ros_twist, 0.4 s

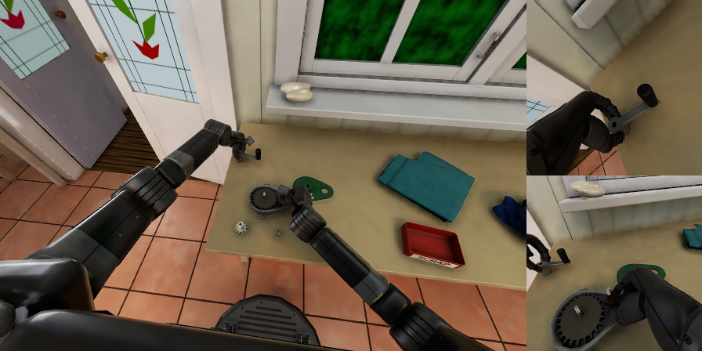R 480 -14 45, 35 54 -77, 84 -54 0, 7, tips 15 31 124, 15 62 125, 6 43 75, -10 40 66, -21 39 60. L 674 184 40, -1 0 -100, -99 17 1, 24, tips 16 -27 124, 24 -65 125, 7 -66 125, -10 -43 56, -22 -42 51. Base. Head 7 51. Camera 75 9 679, 61 8 -79, 12 -99 0

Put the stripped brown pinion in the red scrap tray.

right_twist: {linear: {x: 0.000, y: 0.000, z: 0.000}, angular: {x: 0.00, y: 0.00, z: 0.00}}
right_gripper: {position: 0.000}
right_thumb: {thumb_x: 0.004, thumb_y: 0.039, thumb_z: -0.012}
right_index: {index_x: 0.008, index_y: -0.039, index_z: -0.014}
right_middle: {middle_x: 0.000, middle_y: -0.002, middle_z: -0.012}
right_ring: {ring_x: 0.000, ring_y: 0.001, ring_z: -0.012}
right_little: {little_x: 0.004, little_y: 0.001, little_z: -0.011}
left_twist: {linear: {x: 0.000, y: 0.000, z: 0.000}, angular: {x: 0.00, y: 0.00, z: 0.00}}
left_gripper: {position: 0.009}
left_thumb: {thumb_x: 0.000, thumb_y: 0.000, thumb_z: 0.000}
left_index: {index_x: 0.000, index_y: 0.000, index_z: 0.000}
left_middle: {middle_x: 0.000, middle_y: 0.000, middle_z: 0.000}
left_ring: {ring_x: 0.000, ring_y: 0.000, ring_z: 0.000}
left_little: {little_x: 0.000, little_y: 0.000, little_z: 0.000}
cmd_vel: {linear: {x: 0.000, y: 0.000}, angular: {z: 0.000}}
head: {pan: 0.00, tilt: 0.00}
